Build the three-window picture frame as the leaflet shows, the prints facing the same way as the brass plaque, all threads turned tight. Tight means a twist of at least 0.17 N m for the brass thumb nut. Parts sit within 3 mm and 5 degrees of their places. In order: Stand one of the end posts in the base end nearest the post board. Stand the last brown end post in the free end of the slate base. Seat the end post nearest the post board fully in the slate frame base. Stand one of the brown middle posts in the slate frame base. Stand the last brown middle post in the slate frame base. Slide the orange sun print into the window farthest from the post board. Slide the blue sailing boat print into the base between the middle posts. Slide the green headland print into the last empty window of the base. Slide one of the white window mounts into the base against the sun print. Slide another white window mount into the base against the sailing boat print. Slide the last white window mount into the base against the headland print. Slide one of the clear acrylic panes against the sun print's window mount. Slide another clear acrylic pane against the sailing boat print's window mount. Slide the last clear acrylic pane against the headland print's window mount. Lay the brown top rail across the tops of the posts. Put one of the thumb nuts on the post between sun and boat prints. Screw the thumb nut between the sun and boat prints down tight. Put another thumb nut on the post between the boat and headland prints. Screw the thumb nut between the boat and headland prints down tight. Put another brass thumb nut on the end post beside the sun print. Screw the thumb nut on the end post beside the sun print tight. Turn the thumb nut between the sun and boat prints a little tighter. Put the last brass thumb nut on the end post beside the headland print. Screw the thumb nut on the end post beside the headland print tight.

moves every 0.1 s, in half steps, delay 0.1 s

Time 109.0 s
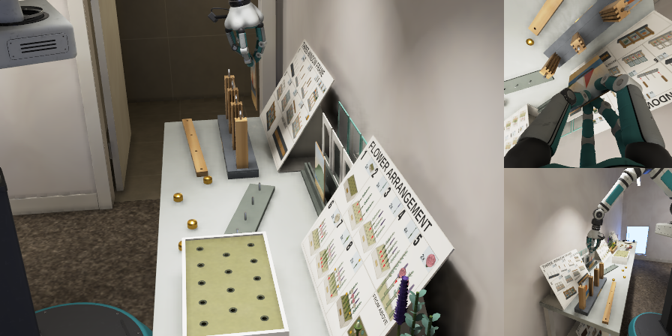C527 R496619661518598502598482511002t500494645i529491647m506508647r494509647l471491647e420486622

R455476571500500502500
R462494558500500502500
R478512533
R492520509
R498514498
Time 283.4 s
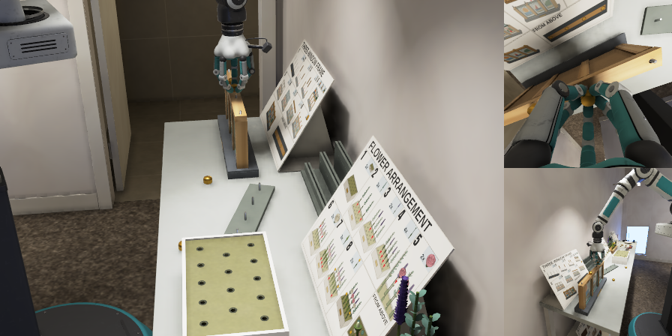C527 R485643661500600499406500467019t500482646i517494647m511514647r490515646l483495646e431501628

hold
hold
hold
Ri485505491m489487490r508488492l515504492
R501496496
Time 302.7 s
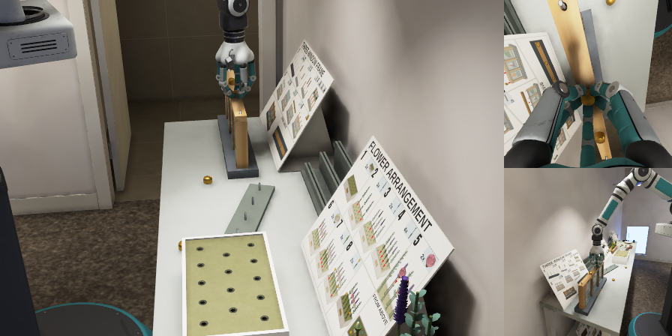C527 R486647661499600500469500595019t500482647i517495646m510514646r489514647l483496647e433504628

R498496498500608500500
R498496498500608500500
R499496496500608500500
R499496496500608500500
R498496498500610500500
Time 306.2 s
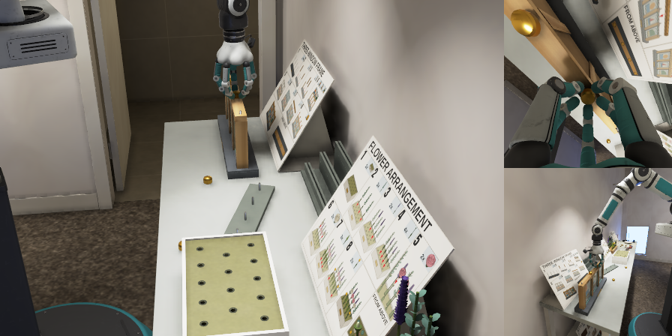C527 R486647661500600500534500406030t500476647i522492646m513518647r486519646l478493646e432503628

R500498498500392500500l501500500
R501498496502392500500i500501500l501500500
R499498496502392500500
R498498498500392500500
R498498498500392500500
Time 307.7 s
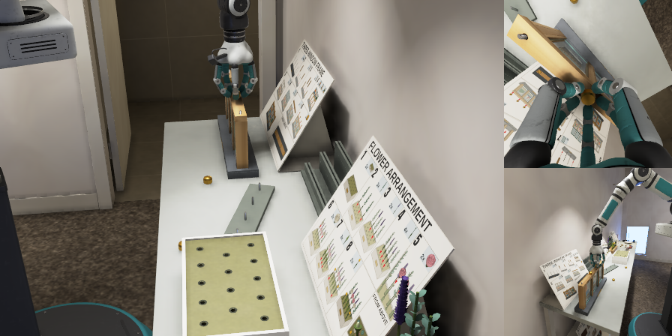C527 R486647661500600500480500598030t500477647i522493646m514518647r486519647l478493646e433504628

R499498496500392500500
R498498498500392500500
R498498498500392500500
R498498498500392500500
R500498498500392500500
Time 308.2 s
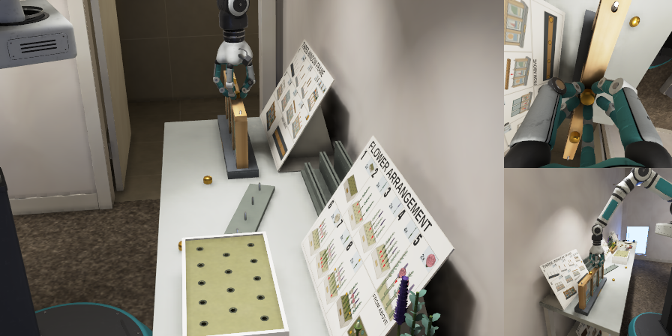C527 R486647661500600500407500536030t500477647i522493646m514518647r486519647l478493646e432504628

R501498496502392500500
R499498496502410500500
R498498498500442500500
R498498498500470500500
hold
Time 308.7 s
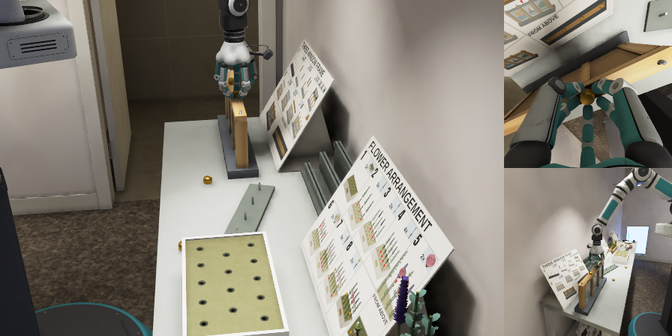C527 R486647661499600500405499470030t500477647i522493646m514518647r486519647l478493646e433504628

hold
hold
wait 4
Rt500503499i498500500m499499500r501499500l502500500
R500500498500506500500t500506499i496501500m497496500r503496500l504501500
R500500498500516500500t500505500i496501500l504501500
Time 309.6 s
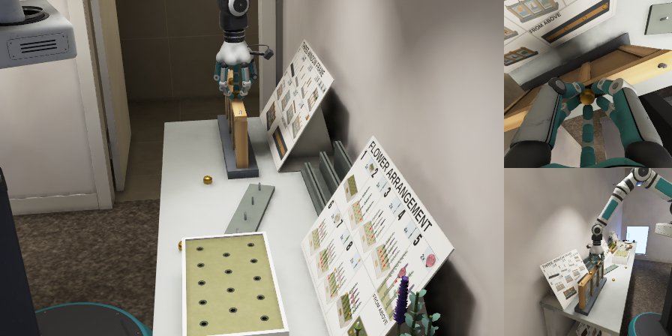C527 R486647661499600500404499472024t500481646i520494647m512516647r488517647l480493647e433504628

R498498498500530500500t500502500i496501500m497496500r503496500l505502500
R498498498500552500500t500498500i495501500m497496500r500499500l505502500
R499498496500572498500i495502500m499500500l500500499
R499498496500590498500t500506498i495502497m496496497r504495497l506501497
R498498498500602500500t500510496i490504493m492491493r508490493l512503493
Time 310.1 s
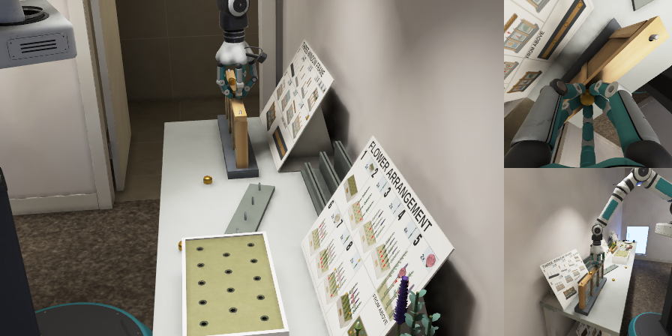C527 R486647660500600500403500524022t500481646i516494647m511514647r488516647l481495647e433503628

R500498498500608500500t500512494i486505490m490487490r510486490l517505490
R500498498500608500500r509486491
R500496498502608500500t500510495i487505492l516503491
R500494498502608500500m489488492l516503492
R500496498500608500500
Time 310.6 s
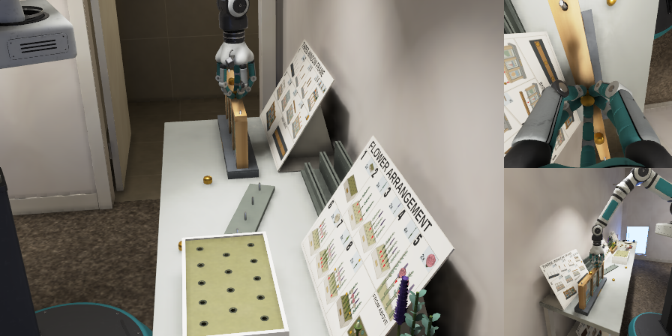C527 R486647661500600501467499595019t500483646i516494646m511513646r490515646l482496646e433504628

R500496498500608500500
R501496496500608500500
R501496496500608500500
R501496496500608500500
R501496496500608500500
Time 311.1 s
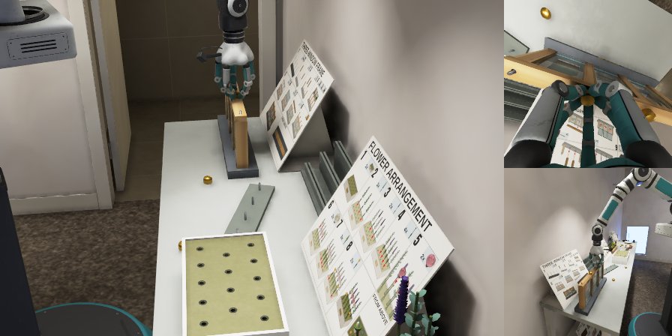C527 R486647661500600500569500572019t500483646i516494646m511513647r490515646l482496646e433504628

R501494496500608500500
R501494496500608500500i488506493m488489491l516502492
R501496496500610500500
R499496494500610500500
R499494494502608500500
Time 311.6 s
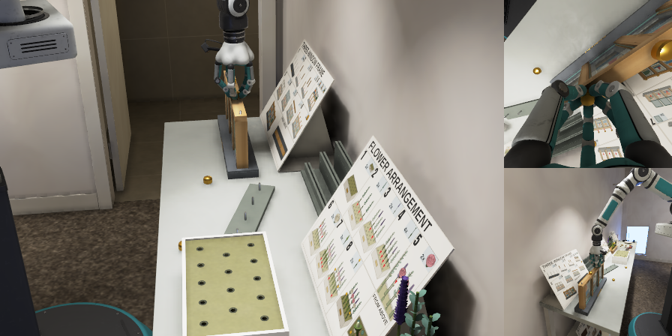C527 R486647661500600500600500490019t500483646i516494646m511513647r490515646l482495647e433504628

R499496494500608500500
R499496496500608500500
R499494496500608500500
R499494496500608500500
R497496495500608500500t500511494r508487492l516504491
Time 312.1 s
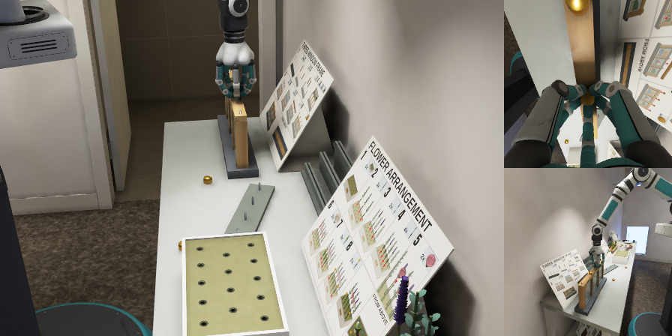C527 R487647661500600500546500411019t500482646i516494646m511513646r490515646l482495647e433504628

R497494495500608500500
R497494495500608500500
R497496495500608500500
R497494495500608500500
R499494496500590500500
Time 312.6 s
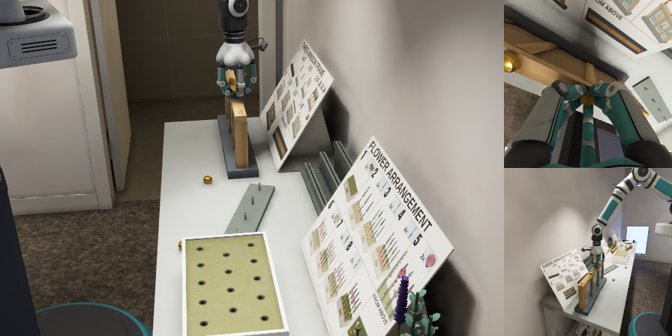C527 R486647661500600500443500418019t500482646i516494646m511513646r490515646l482495647e433504628

R498494498500560500500
R498494498500532500500
R498494498500512500500
hold
R498494498500500500500t501512494i488505493
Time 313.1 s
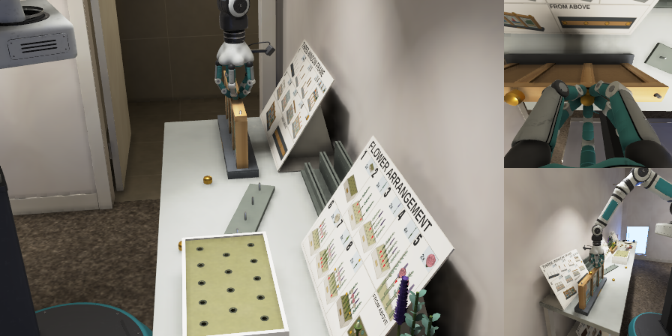C527 R487647661500600500427500432019t500483646i516494646m511513646r489515646l482495647e433504628

Rt501511494i489504494m489490492r508488493l515504491
Rt500505497i495502497m494495496r504494497l508502496
R498494498500496500500t500499500i500501500m500499500r500499500l500499500
R498494498500488500500i501500500m500501500r500500499
R498496498500476500500m500501500r500501500l499500500
R498498498500458500500t500500499i500500499m500501499r500501499
R498498498500436500500t500499499i501499499m501501499r499501499l499500499
R499498496500416500500t500497499i503499499m502502499r498503499l497499499
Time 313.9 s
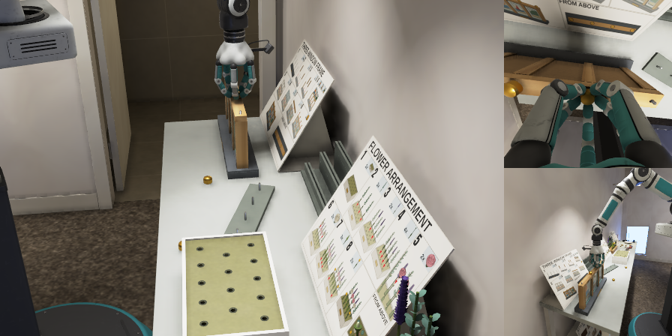C527 R486647661500600500445500416023t500480646i518494646m512515647r488516646l480494647e433504628

R499498496500402500500t500497500r498502500
R498498498502394500500i502499500m502502500
R498498498502392500500i501500501m501502501r500500501
R499498496500392500500i501500501
R499498496500392500500
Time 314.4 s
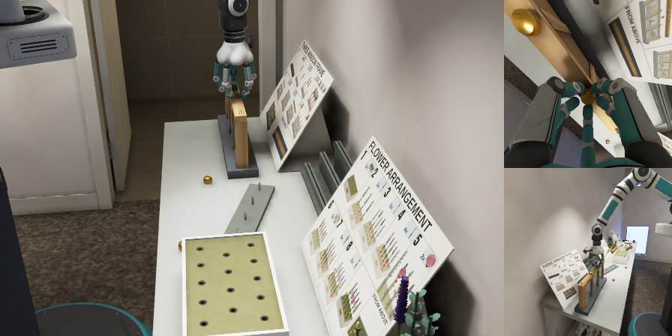C527 R486647661500600500535500406030t500477646i521493646m514518647r486519647l478493646e433504628

R500498498500392500500
R500498498500392500500m499500500
R498498498500392500500
R498498498500392500500
R498498498500392500500
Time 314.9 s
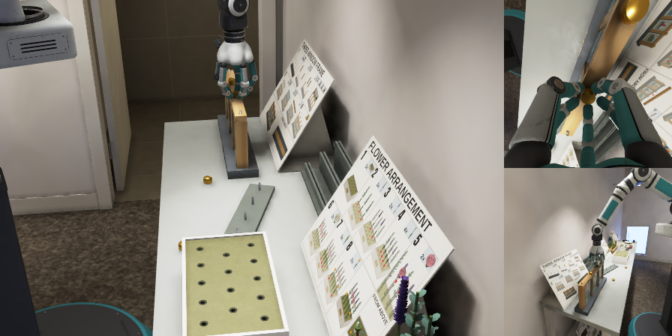C527 R486647661500600500599500488029t500477646i522493646m513519647r487518647l477493646e433504628

R498498498500392500500
R498498498502392500500
R500498498500392500500
R501498496500392500500
R498498498500392500500
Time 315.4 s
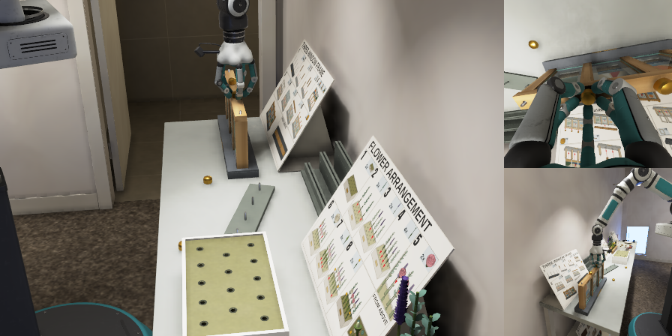C527 R486647661500600500571500571029t500477646i522493646m513518647r487518647l477493646e433504628

R498498498500392500500
R498498498500392500500
R498498498500392500500
R499498496500392500500
R500498498500392500500
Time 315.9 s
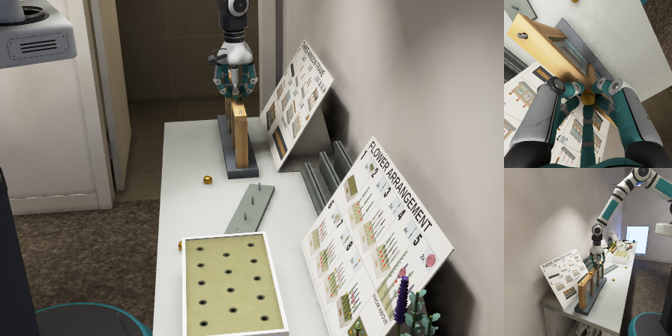C527 R486647661500600500479500598029t500477646i522493646m513518647r487518647l477493646e433504628

R500498498500392500500
R498498498500392500500
R498498498500392500500
R498498498502392500500
R499498496502392500500
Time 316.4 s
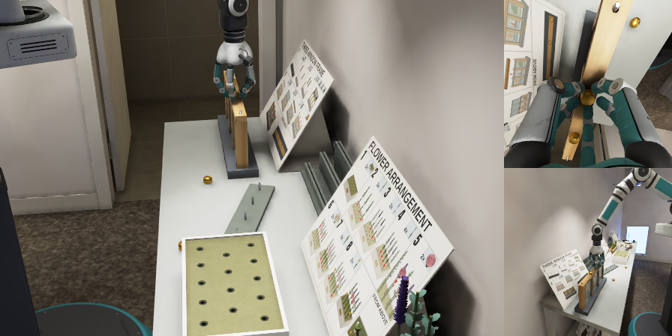C527 R486647661500600500403500526029t500477646i522493646m513518647r487518647l477493646e433504628

R501498496500400498500
R500498498500426498500
R498498498500456500500
R498498498500480500500
hold
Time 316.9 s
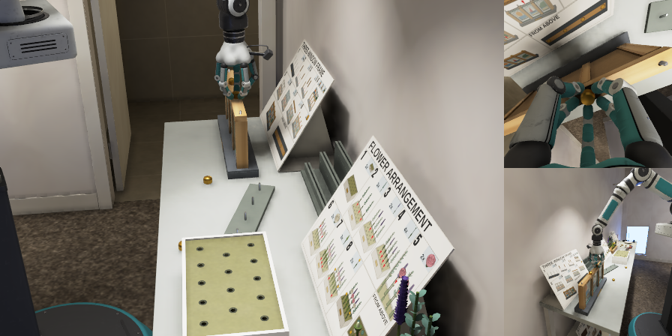C527 R486647661500600500405500469029t500477646i522493646m513518647r487518647l477493646e433504628

hold
R499498496500502500500m499499500r501499500
R499498496500506500500t500503501i496501501m497496500r503496500l503500501
R498498498500518500500t500504501i496501501m497495500r503496500l504501501
R498496498500530500500t500505500i495502500m497495500r503495500l505501500
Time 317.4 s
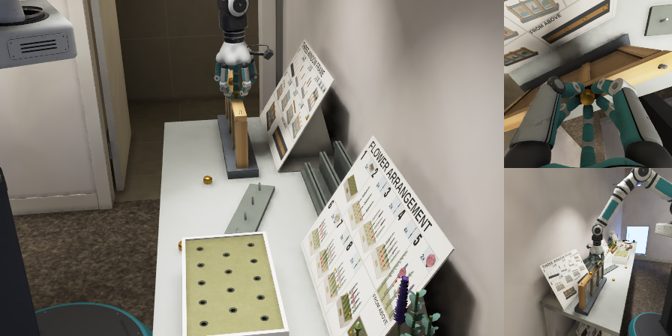C527 R486647660500600500404500474024t500479647i520494647m511516647r489516647l479493647e433504628

R500498498502552500500t500506499i493502499m496495499r500499499l506502499
R500498498502572500500t500501499i493502499m499499499l502500499
R500498498500590500500t500506497i492503495m494492495r506491495l508502496
R498498498500602500500t500511494i485505490m489485490r511484490l516504491
R500498498500608500500t500516491i479507485m486481485r515480486l523506486
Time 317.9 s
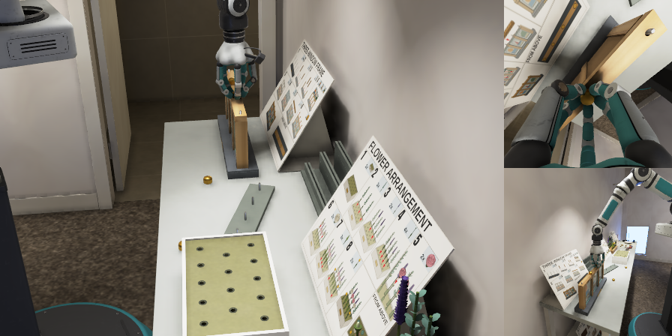C527 R486647661500600500405500532020t500481647i516495647m511514647r489515647l481495647e433504628

R500496498500608500500i480507487m486482486r513481487l522506487
R501494496500608500500
R501494496500608500500
R501494496500608500500l521505487
R501494496500608500500
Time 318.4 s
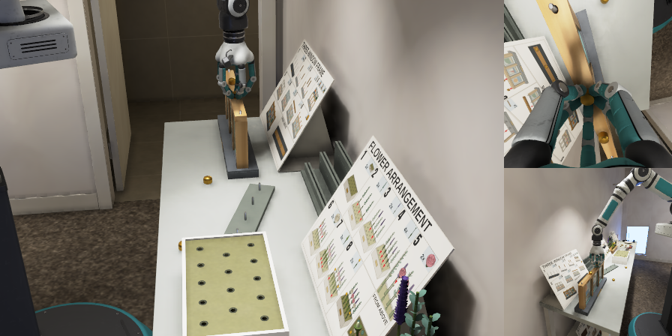C527 R486647661500600500476500597018t500482646i516494647m511513647r490514647l482495646e433504628

R501494496500608500500
R501494496500608500500
R501494496500606500500
R501494494500592500500i481508487m485484487l521504488
R499494494500576500500
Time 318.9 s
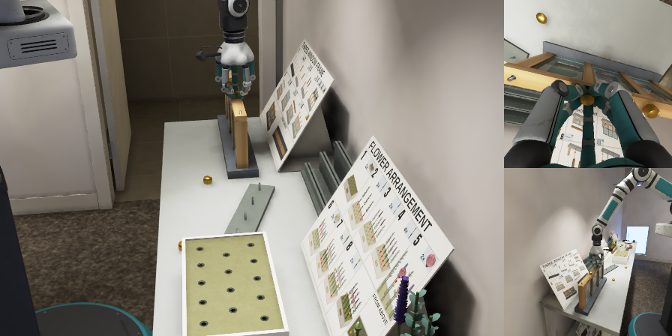C527 R486647661500600500567500574018t500482646i516494647m511513647r490514647l482495646e433504628

R499494494500570500500
R499494494500568500500
R499494494500566500500
R499494496500566502500
R499494496500568502500
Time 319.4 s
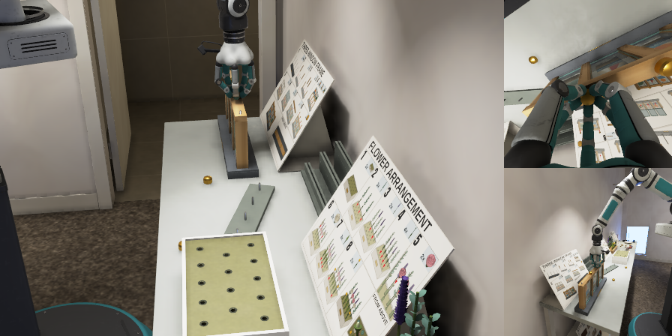C527 R486647661500600500598500519018t500482646i516495647m510513647r490514646l483495646e433504628

R499494496500568500500
R497494495500568500500i480509487m485483486
R497494495500568500500
R499494496500568500500i480511487r510480487l521502488
R499494496500568500500
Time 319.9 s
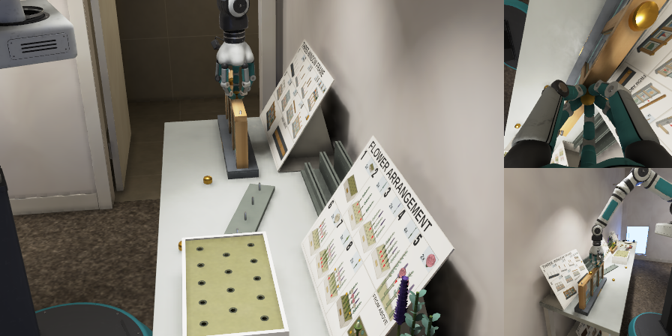C527 R486647661500600500588500452018t500482646i516493647m512512647r493515646l483496646e433504628

R499494496500568500500i481513486m482485486r508479487l521500488
R499494496500568500500
R499494496500568500500i481514486r506478488l521499488
R499494496500564500500m480487486r505477488
R497494495500542500500i483516487m479489487r503477488l522495488
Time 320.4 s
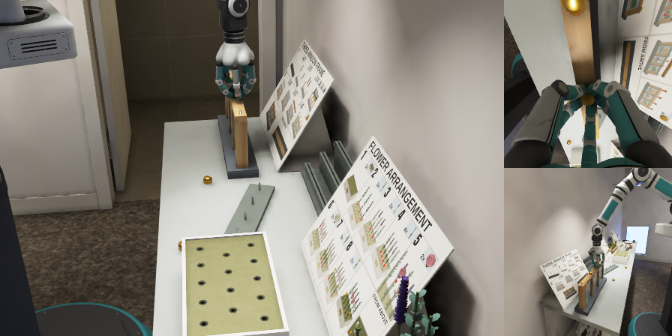C527 R487647661500600500550500413018t500482646i515491646m513509646r495516646l482498646e433504628

Ri483518487m478490487r502476488l523494488
hold
Ri484519487m477491487r501475488l524492488
R496492497500506500500
R496494497500530500500t501515492m476492487r500475487l524491487
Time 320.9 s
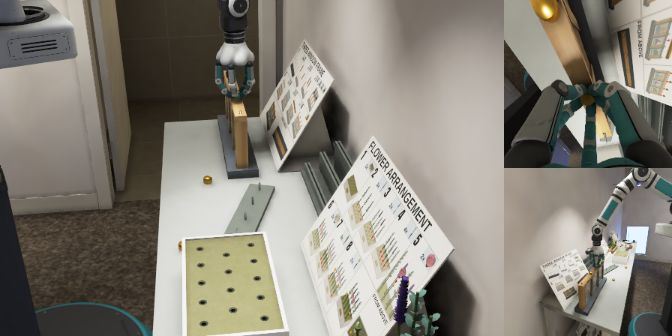C527 R487647661500600500539500408018t500482646i516494646m513509646r495516646l482498646e433504628

R496494497500554500500
R496494497502566500500t501515491i483514487m477492487r500474486l525491486
R498494500502566500500t501517491i483505490m480491488r498476489
R504494503500542498500t501518490i489491496m494488492r503483490l520499488
R504498501500516500500t501518490i494483502m504488496r509501499l511510493
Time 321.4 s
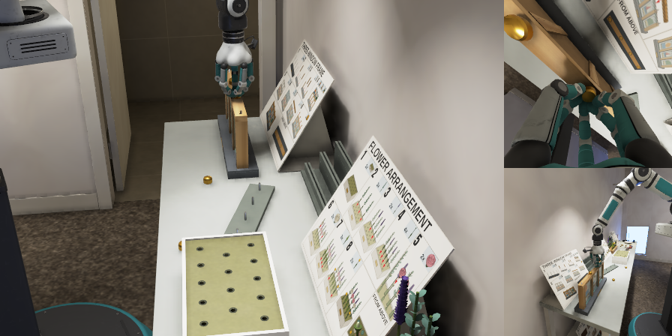C527 R485647660500600500493500400014t500481647i508513638m492509639r487498640l491486643e432503628

R504498499i494480502m506487496r516499494l511516491
Ri492478501m505487496
Ri491477500
R500498498500500500500t500518489i489477499
hold
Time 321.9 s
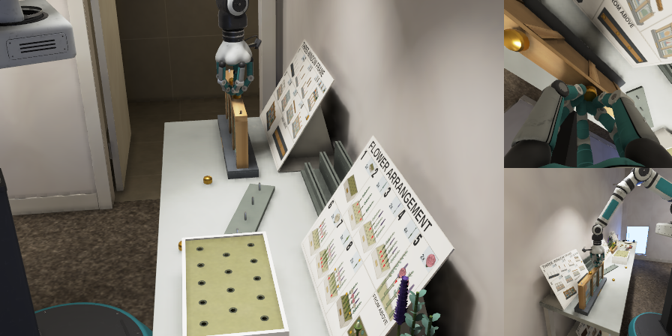C527 R485646660499600500489500401012t500481647i510513639m494509640r488498641l492488643e432503628

R502500498
hold
Rt500512493i492489499m499493497r507497496l508507495
R508502499500496498500t500503499i498497500m500498499r502500499l502502499
R511502498t500499500i501500500m501500500r500501500l499500500
R509502497502496498500m502500500
